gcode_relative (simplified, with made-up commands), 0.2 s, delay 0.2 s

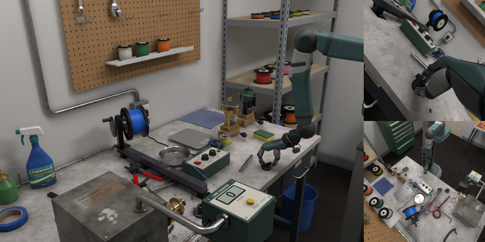R 186 -425 825, 4 -15 -99, 24 -96 16, 24, tips 15 25 124, 21 64 126, 4 64 126. Base. Camera 1354 161 1546, -68 -63 -37, -67 74 -3

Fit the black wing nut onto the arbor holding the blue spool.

G91 G1 X0.0 Y0.0 Z0.0 A0.0 B0.0 C0.0 S6.0
M100 (thumb) 1.5 14.3 -3.9
M100 (index) -0.9 -9.0 -3.0
M100 (middle) -0.1 -4.4 -2.1
